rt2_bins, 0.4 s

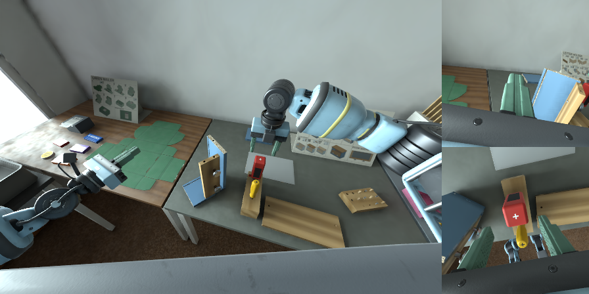R 491 -178 1036, 0 1 -100, -30 -95 -1, 66. L 476 261 1073, 82 -58 0, -58 -82 0, 0. Base. Head -3 45. Camera 124 -4 1423, 71 -4 -70, -5 -100 0

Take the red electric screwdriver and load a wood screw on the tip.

0 127 127 85 128 128 130 115 128 128 128 128 128 128 255 128 128 128 128 128
